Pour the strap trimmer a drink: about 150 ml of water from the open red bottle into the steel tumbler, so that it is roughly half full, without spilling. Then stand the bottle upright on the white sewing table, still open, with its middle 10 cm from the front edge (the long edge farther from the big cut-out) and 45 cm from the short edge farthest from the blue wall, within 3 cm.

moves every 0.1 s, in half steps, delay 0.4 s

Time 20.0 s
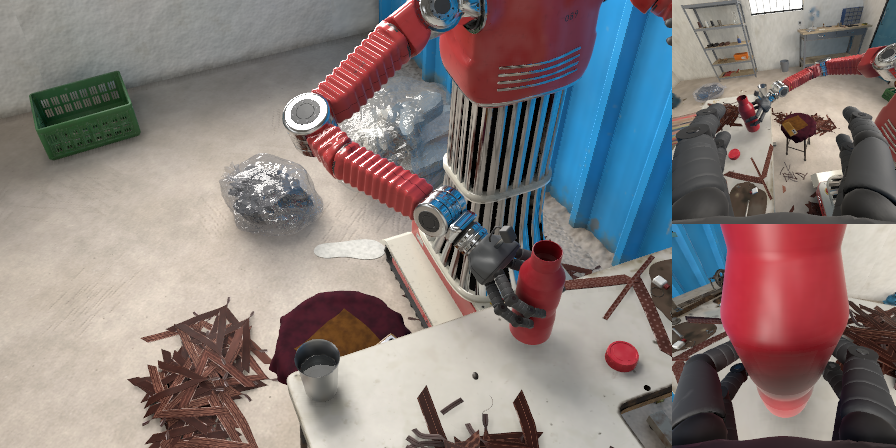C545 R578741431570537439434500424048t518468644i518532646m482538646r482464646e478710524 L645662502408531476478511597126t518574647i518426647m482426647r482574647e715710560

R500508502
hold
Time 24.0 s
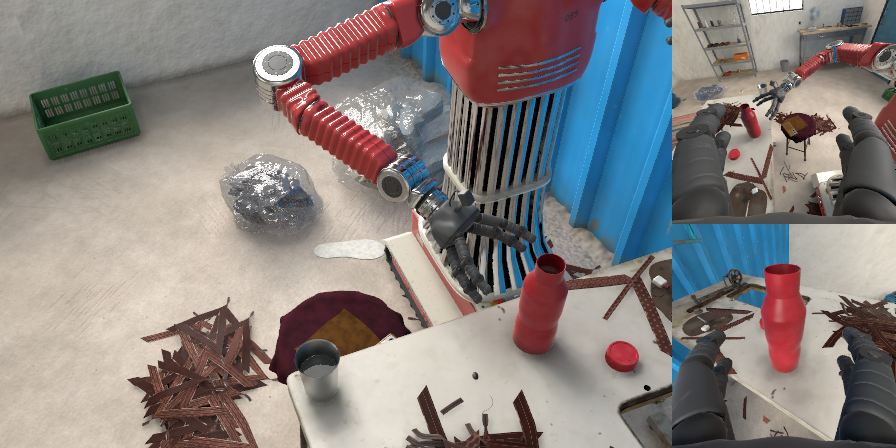C545 R561732447570537439435500424126t518426647i518574647m482574646r482426646e463689539 L645662502408531476478511597126t518574647i518426647m482426647r482574647e715710560

hold
hold
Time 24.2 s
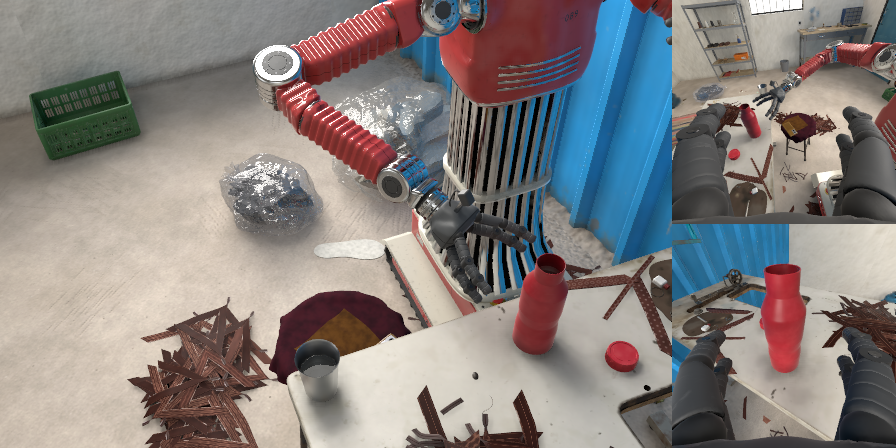C545 R561732447570537439435500424126t518426647i518574647m482574646r482426646e463689539 L645662502408531476478511597126t518574647i518426647m482426647r482574647e715710560

hold
hold
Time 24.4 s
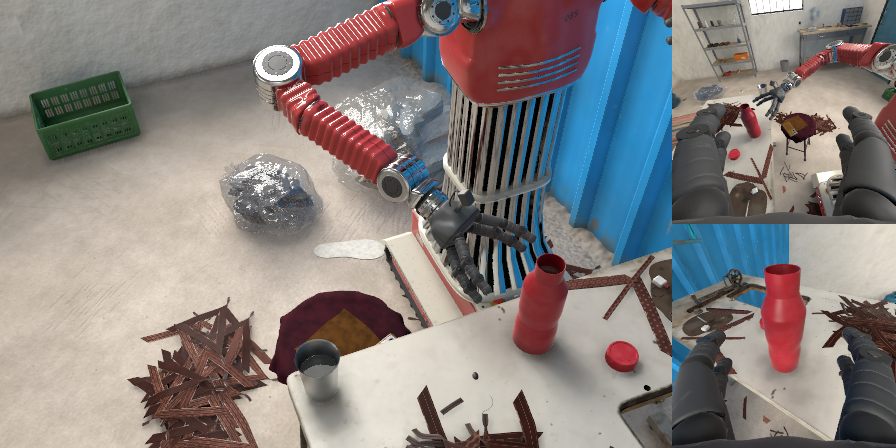C545 R561732447570537439435500424126t518426647i518574647m482574646r482426646e463689539 L645662502408531476478511597126t518574647i518426647m482426647r482574647e715710560

hold
hold
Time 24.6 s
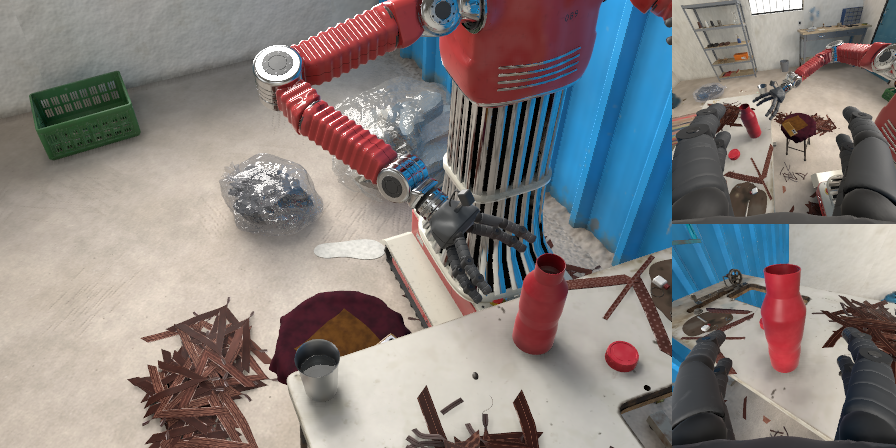C545 R561732447570537439435500424126t518426647i518574647m482574646r482426646e463689539 L645662502408531476479511597126t518574647i518426647m482426647r482574647e715710560

hold
hold
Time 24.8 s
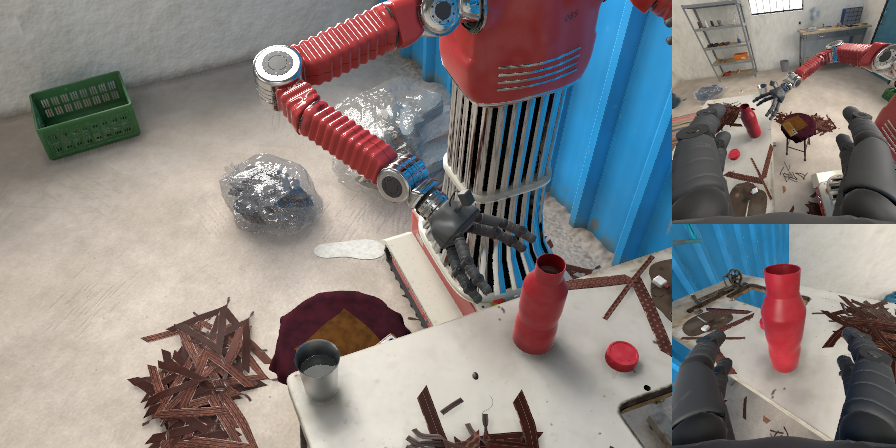C545 R561732447570537439435500424126t518426647i518574647m482574646r482426646e463689539 L644662502408531476479511597126t518574647i518426647m482426647r482574647e715710560

hold
hold
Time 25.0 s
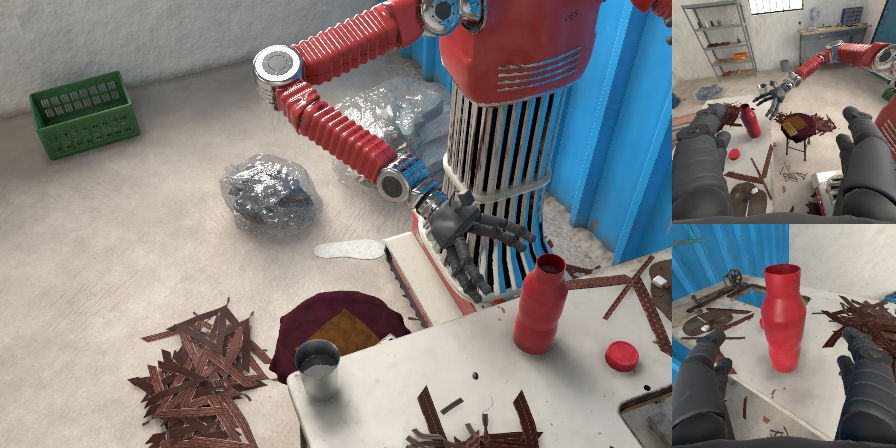C545 R561732447570537439435500424126t518426647i518574647m482574646r482426646e463689539 L644662502408531476479511597126t518574647i518426647m482426647r482574647e715710560

done
